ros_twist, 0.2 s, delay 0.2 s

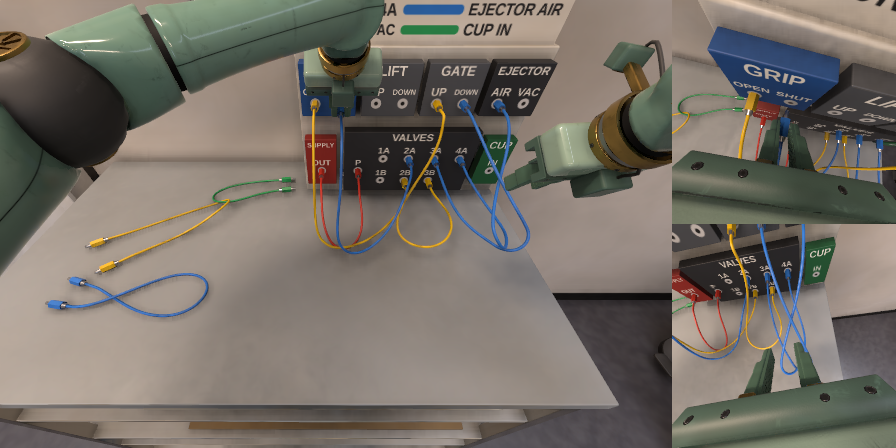R 497 -266 1050, 57 6 -82, 10 -99 0, 28. L 690 -10 1067, 58 1 -82, 1 -100 -1, 13. Base. Head 0 46. Camera 183 0 1288, 69 0 -72, 0 -100 0

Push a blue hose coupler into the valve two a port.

right_twist: {linear: {x: 0.000, y: 0.000, z: 0.000}, angular: {x: 0.00, y: 0.00, z: 0.00}}
right_gripper: {position: 0.028}
left_twist: {linear: {x: 0.008, y: -0.002, z: 0.001}, angular: {x: 0.00, y: 0.00, z: 0.00}}
left_gripper: {position: 0.000}
cmd_vel: {linear: {x: 0.000, y: 0.000}, angular: {z: 0.00}}
head: {pan: 0.00, tilt: 0.00}
